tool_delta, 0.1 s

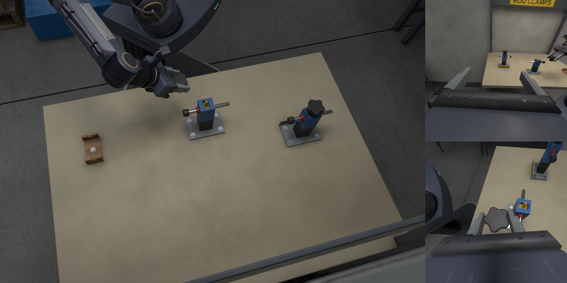R -48 886 605, 60 71 37, 52 0 -85, 50. L 291 748 1126, 24 16 -96, -97 4 -24, 110. Base. Camera 1074, 5 90 42, 100 -5 0

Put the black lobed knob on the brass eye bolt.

R506525493503501497490 L500500500
